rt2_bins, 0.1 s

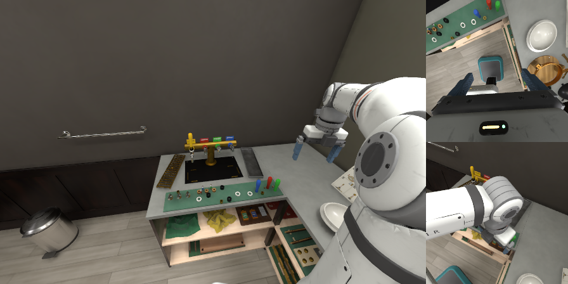R 472 -149 478, 0 0 -100, 0 -100 0, 110. Base. Camera 11 162 806, 84 11 -53, 13 -99 0

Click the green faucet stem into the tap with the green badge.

0 128 128 128 128 128 128 0 143 128 129
